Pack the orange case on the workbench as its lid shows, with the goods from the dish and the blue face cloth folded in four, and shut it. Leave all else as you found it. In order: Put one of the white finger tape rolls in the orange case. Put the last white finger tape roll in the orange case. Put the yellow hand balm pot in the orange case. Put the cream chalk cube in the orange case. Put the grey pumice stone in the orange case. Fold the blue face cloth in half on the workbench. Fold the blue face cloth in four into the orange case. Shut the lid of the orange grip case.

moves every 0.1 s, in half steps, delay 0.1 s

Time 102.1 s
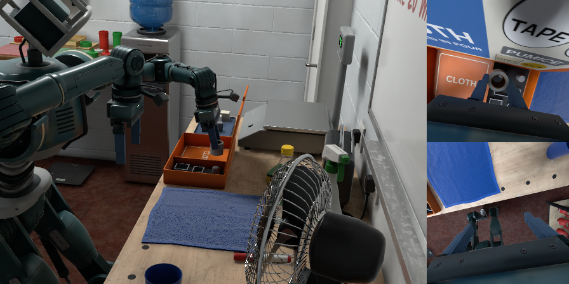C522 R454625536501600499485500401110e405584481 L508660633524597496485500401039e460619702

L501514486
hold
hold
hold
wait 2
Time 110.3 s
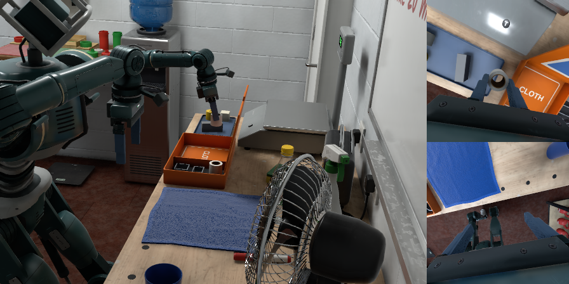C522 R454625536501600499485500401110e405583481 L508660696524597502508500400039e428618730

L499500391500508500500
L498500393500508500500e552500468
L496500393498508500500
L496498393498508500500
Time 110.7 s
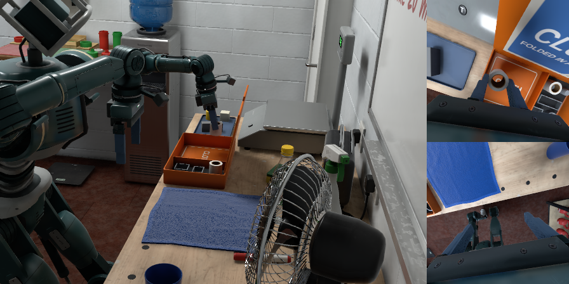C522 R454625536501600499485500401110e405583481 L507660673524597501502500400039e439619723

L496498393500508500500
L496498393500510500500
L499498391498510500500e556496440
L498500393498508500500
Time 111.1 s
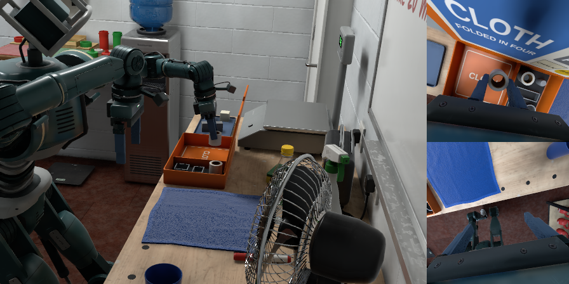C522 R454625536501600499485499401110e405584481 L507660653524597499497500400039e452619712

L496500393500508500500
L496500395500508500500
L498502405500508500500
L498506422498508500500
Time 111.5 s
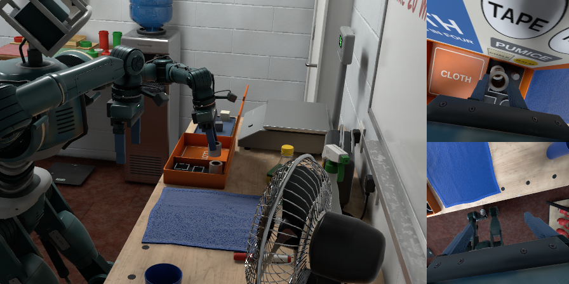C522 R454625536501600499485500401110e405584481 L506660627524597497489500401039e463619697

L499512447
L498518469
L499514487
hold
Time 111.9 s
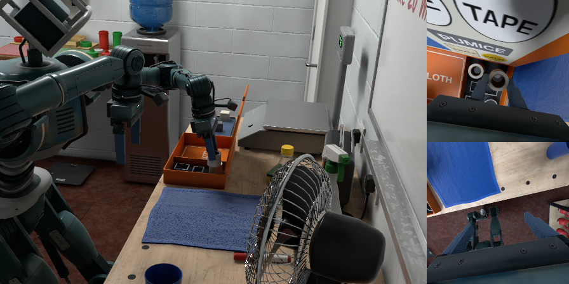C522 R454625536501600499485500401110e405584481 L505662615524597496486499401039e468620688

hold
hold
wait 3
L500516500502500498500
L500530500
